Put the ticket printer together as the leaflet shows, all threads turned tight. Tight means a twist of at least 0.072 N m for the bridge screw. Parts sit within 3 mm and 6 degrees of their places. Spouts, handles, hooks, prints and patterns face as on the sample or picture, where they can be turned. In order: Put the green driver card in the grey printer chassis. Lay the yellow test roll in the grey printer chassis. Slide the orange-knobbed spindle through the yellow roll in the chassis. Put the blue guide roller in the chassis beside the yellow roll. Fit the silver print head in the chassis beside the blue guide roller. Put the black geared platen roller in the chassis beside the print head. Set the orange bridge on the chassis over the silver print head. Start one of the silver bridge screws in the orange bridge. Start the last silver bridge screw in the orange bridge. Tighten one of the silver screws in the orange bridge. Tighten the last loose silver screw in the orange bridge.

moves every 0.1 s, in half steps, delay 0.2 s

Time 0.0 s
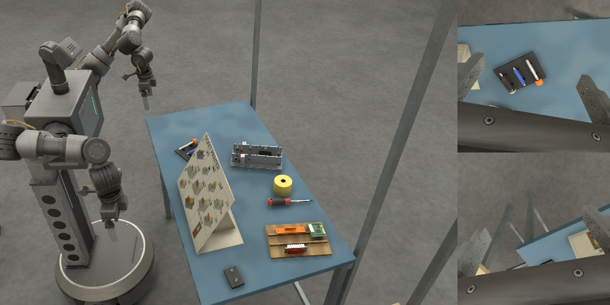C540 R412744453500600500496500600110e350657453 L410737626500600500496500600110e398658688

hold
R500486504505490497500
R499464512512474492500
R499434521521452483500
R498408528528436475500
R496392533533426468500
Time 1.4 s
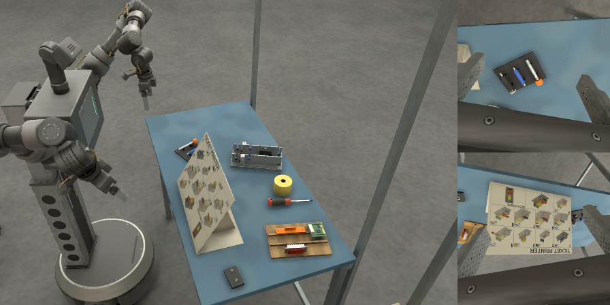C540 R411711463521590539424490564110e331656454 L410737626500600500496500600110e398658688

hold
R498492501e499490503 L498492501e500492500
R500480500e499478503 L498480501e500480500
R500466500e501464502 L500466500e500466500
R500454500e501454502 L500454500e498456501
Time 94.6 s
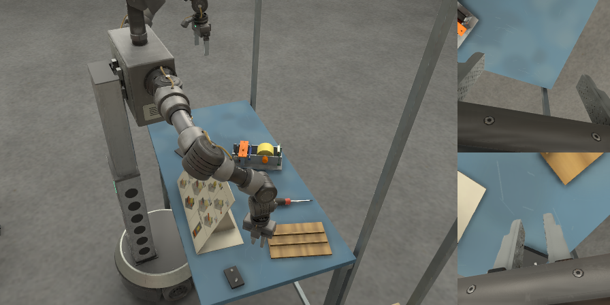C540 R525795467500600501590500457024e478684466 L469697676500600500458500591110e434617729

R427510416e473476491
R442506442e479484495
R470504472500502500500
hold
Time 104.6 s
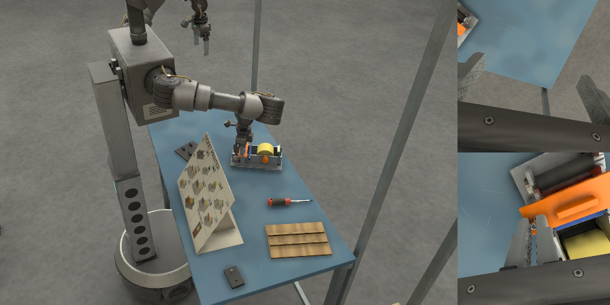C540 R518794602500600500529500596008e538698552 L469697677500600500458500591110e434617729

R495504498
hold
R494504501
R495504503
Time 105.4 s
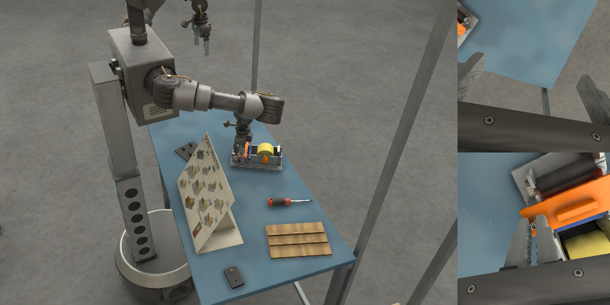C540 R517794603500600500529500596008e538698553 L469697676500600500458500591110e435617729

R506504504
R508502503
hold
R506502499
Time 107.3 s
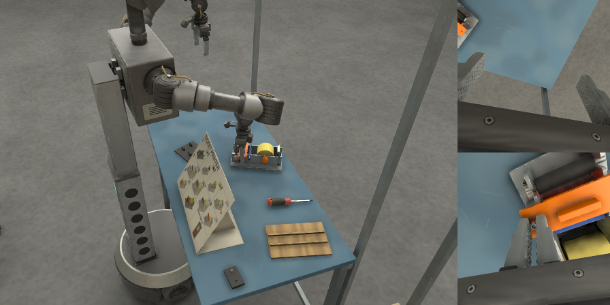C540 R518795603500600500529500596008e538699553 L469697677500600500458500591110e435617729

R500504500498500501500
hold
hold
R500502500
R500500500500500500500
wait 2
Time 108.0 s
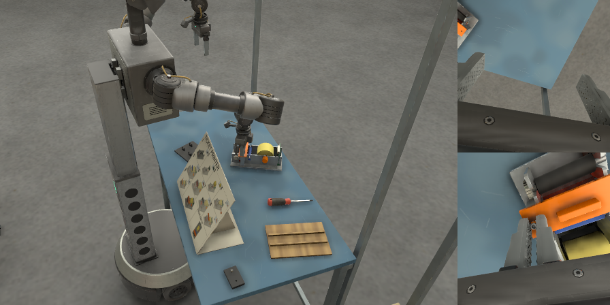C540 R518795603500600499529501596008e538699554 L469697677500600500458500591110e434617729

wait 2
R501500502500536500500
R501500502500572500500
R501500502500606500500
R501500502499618498500
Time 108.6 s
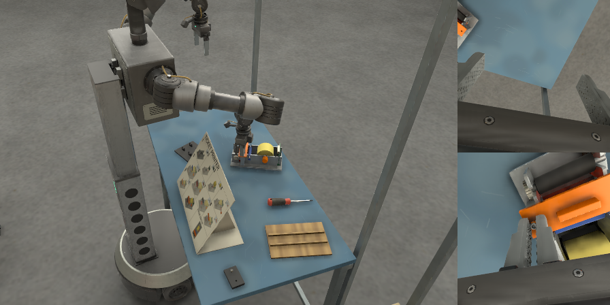C540 R518795603500600499542501591008e538700553 L469697677500600500458500591110e434617729

R503500501499626498500e502494504
R503500501499628498500
R503500501499630498500e501496502
R503500501499630498500
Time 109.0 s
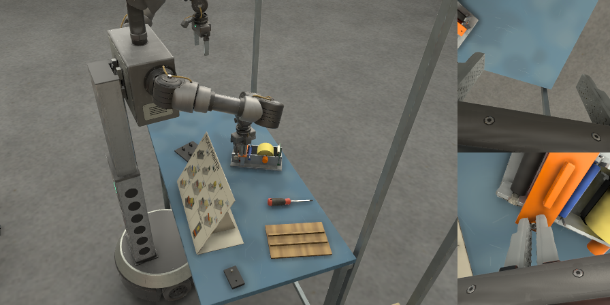C540 R518795603499600499593501536008e538700553 L469697676500600500458500591110e434617729

R504500500501628497500e501494502
R504500500501628497500e502492504
R504500500499630498500
R504500498499628498500
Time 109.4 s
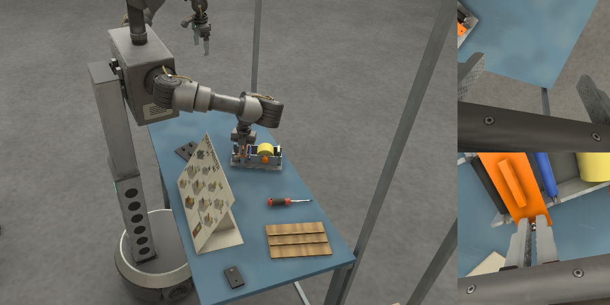C540 R518795603499600499589500454008e538700553 L469697676500600500458500591110e435617729

R504500498498628496500e499502503
R504500498498628496500e502490508
R504500498498630496500
R504500498499630498500
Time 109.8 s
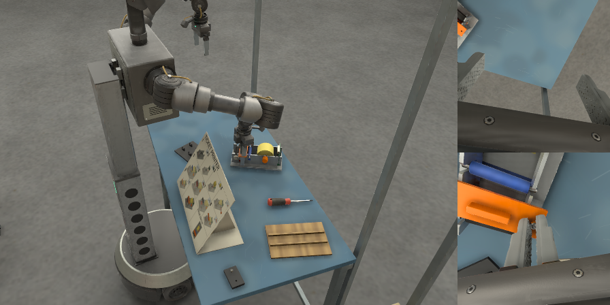C540 R518795603499600500524500403008e538701552 L469697676500600500458500591110e434617729

R501500497499628498500e500502500
R501500497499628498500e504486507
R501502497499630498500
R501502497499630498500
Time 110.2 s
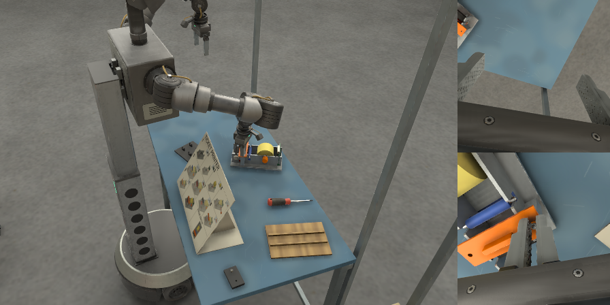C540 R518795603500600500443500418008e538701552 L469697677500600500458500591110e434618729

R499502498499630498500e498510496
R499502498499628498500e503492505
R500502500499628498500
R500502500499628498500
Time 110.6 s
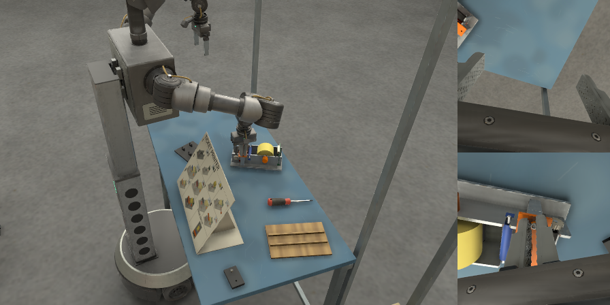C540 R518796602500600500401500489008e538701552 L469697677500600500458500591110e434617729

R500502500499618498500e497510499
R500502500499600498500
R500502500499564498500
hold
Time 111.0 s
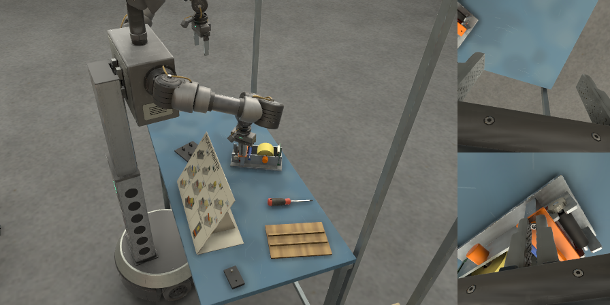C540 R518796603500600500423500564008e538702552 L469697677500600500458500591110e435617729

hold
R500502500500500500500
hold
R500502500500500500510
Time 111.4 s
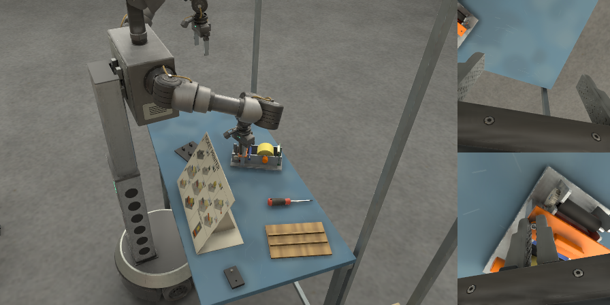C540 R518796603500600499438500578008e537702551 L469697677500600500458500591110e435617729

hold
hold
hold
hold
R500498500
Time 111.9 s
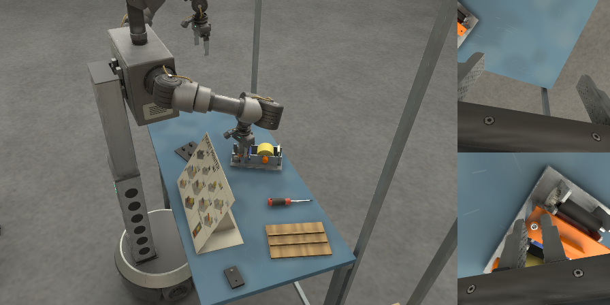C540 R518796603500600499438501578018e537703551 L469697677500600500458500591110e435617729

R500486500
R502462499e509458504
R515446490500498500500e513436494
R537446475500496500500e510434470
R566460454500492500500
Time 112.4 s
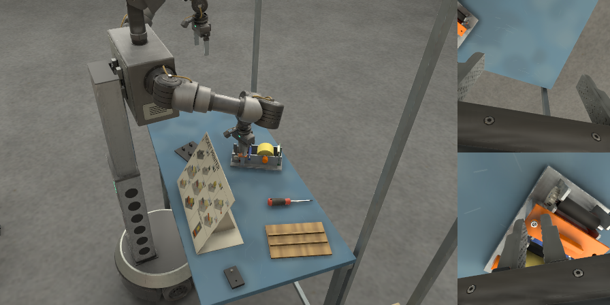C540 R518792602500600500437500578018e539696551 L469697676500600500458500591110e435617729

R595474435500488500500
R612484420500486500506
R615492411500484500500
R608494403500478500500e482478419
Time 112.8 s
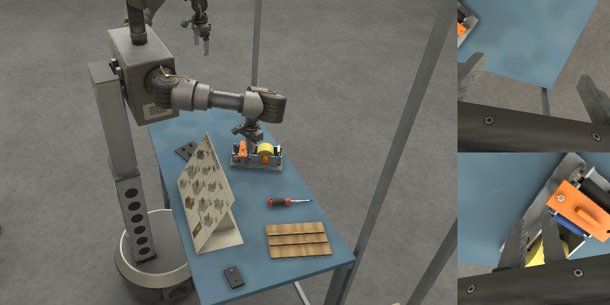C540 R532784593500600499433501574018e538689537 L469697677500600500458500591110e434617729

R594496393500470500500e479478421
R575500382500462500500e472480418
R555506369500454500500
R534510362500448500500
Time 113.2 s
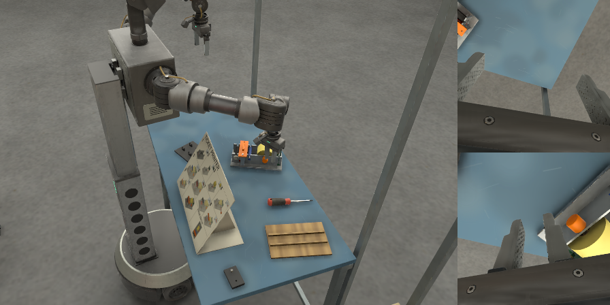C540 R551783574500600500422500563024e534685521 L469697677500600500458500591110e435617729

R516514358499444498500
R504514360499442498500
R493516360499440498500
R488516360500438500500
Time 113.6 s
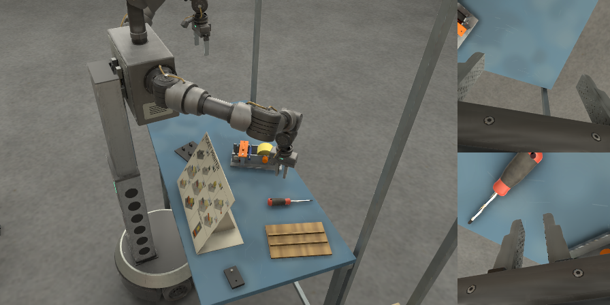C540 R557785548500600500406500533024e525684504 L469697676500600500458500591110e435617729

R486518360500438500500
R488520359500438500500
R488520359500438500500
R486518360500438500500
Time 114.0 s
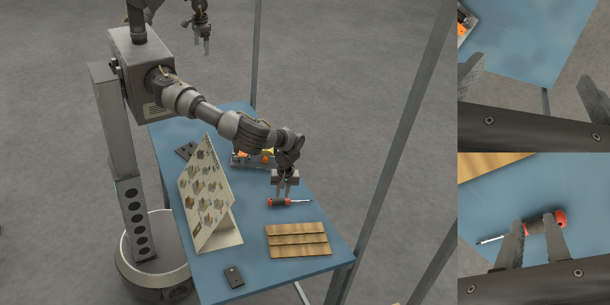C540 R555789521500600500400500493024e514684490 L469697677500600500458500591110e435617729

R479518360500438500500
R466516365500442500500e441510453
R451516370499446498500
R430516378499452498500
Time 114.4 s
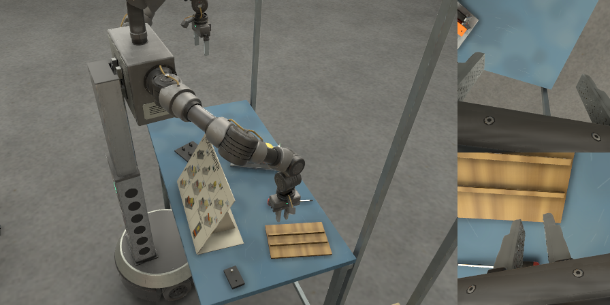C540 R552793494499600500411500455024e504685481 L469697676500600500458500591110e435617729

R415516388499458498500
R396516400500466500500
R382514416500474500500
R374512431500482500500e403484457
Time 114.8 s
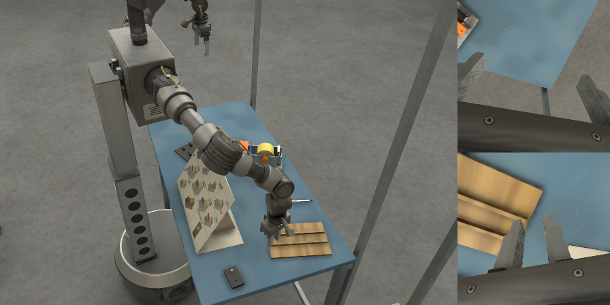C540 R538796471500600500429500430024e489685471 L469697676500600500458500591110e434617729

R370510442500488500500e400486461
R384508455500492500500e409488470
R405508467500494500500
R438504479
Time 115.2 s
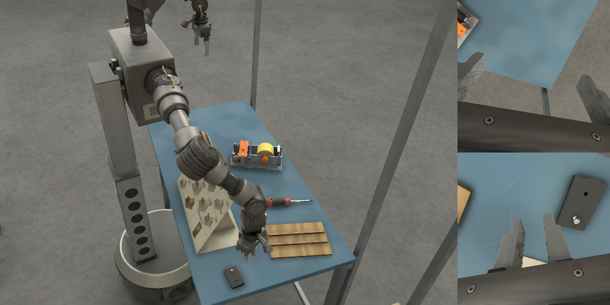C540 R514798458500600500437500422024e471682464 L469697676500600500458500591110e435617729

hold
hold
R503500501
hold
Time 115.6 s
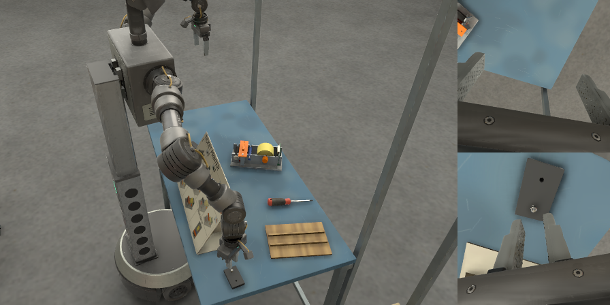C540 R503799454500600500439500421024e465681462 L469697676500600500458500591110e434618729

R500504500
R500516500
R502532499
R503540501e548506512
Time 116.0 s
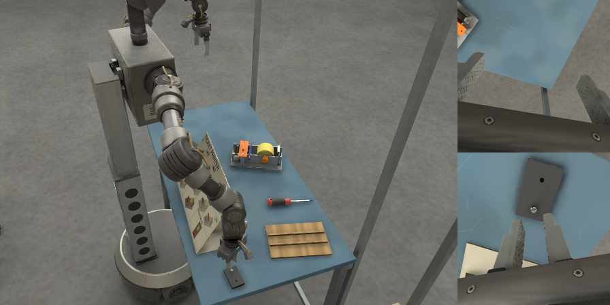C540 R504799454500600500439500421024e466681463 L469697676500600500458500591110e434618729

R503542501e553506516
R500538500e548506516
R500532500e538510514
R498518501
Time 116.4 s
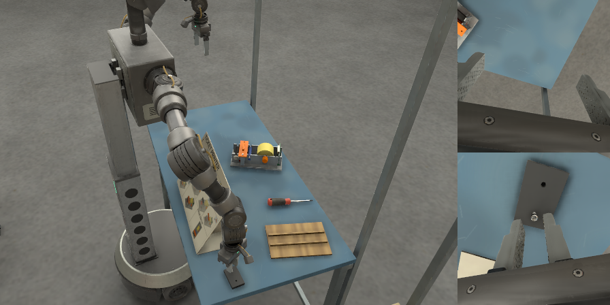C540 R504807454500600500439500421024e475683465 L469697676500600500458500591110e435617729

hold
hold
hold
R500500500500500500476
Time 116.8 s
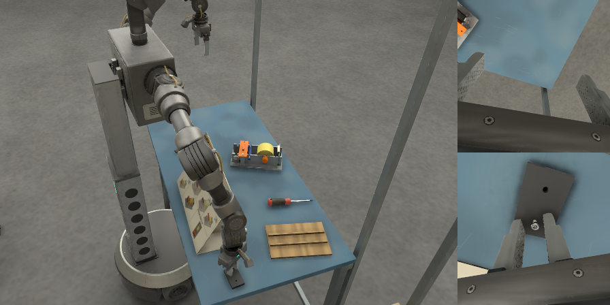C540 R504810455500600500439500421024e478684466 L469697676500600500458500591110e435617729

hold
hold
hold
hold
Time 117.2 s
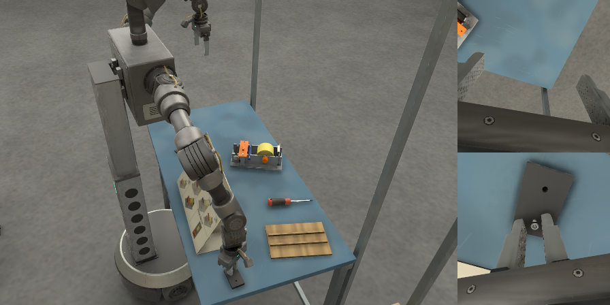C540 R504810455500600500439500421009e478684466 L469697676500600500458500591110e435617729

hold
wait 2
R502478504500498500500
R510456511500496500500e470476488 Le498500501
R530448534500488500500
